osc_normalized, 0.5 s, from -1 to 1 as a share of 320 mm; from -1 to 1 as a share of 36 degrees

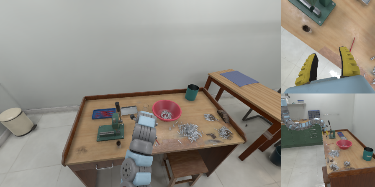R 752 -55 929, 22 13 -97, 78 -62 10, 65. Base. Camera 305 -11 1630, 78 -10 -62, -13 -99 0

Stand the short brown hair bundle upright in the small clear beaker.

[0.006, 0.172, -0.063, 0.099, -0.036, -0.531, -0.31, 0.000, 0.000, 0.000]
